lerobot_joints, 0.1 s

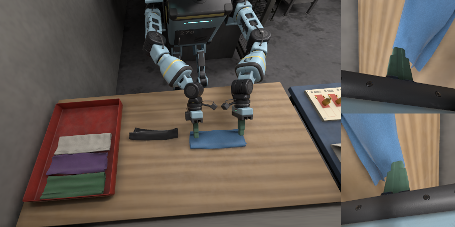R joints 130 6 -115 47 -109 44 -30, 823 -107 895, 74 -1 -67, 67 -2 74, 0. L joints 122 7 -96 44 -121 48 -40, 831 102 896, 75 -2 -66, -66 1 -75, 0. Torso joints 328. Base. Camera 1106 -223 1597, -51 1 -86, 9 100 -4
{"right_j1.pos": 129.7, "right_j2.pos": 6.5, "right_j3.pos": -115.2, "right_j4.pos": 47.3, "right_j5.pos": -108.6, "right_j6.pos": 44.2, "right_j7.pos": -30.4, "right_grip.pos": 0, "left_j1.pos": 122.1, "left_j2.pos": 7.3, "left_j3.pos": -96.2, "left_j4.pos": 44.0, "left_j5.pos": -120.8, "left_j6.pos": 48.1, "left_j7.pos": -39.8, "left_grip.pos": 0, "t1.pos": 327.6, "forward.pos": 0.0, "left.pos": 0.0, "turn_left.pos": 0.0}

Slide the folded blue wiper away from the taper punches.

{"right_j1.pos": 128.9, "right_j2.pos": 6.3, "right_j3.pos": -115.4, "right_j4.pos": 46.9, "right_j5.pos": -109.1, "right_j6.pos": 43.6, "right_j7.pos": -30.0, "right_grip.pos": 0, "left_j1.pos": 121.5, "left_j2.pos": 7.1, "left_j3.pos": -96.4, "left_j4.pos": 43.5, "left_j5.pos": -121.1, "left_j6.pos": 47.4, "left_j7.pos": -39.6, "left_grip.pos": 0, "t1.pos": 327.5, "forward.pos": 0.0, "left.pos": -0.1, "turn_left.pos": 0.0}
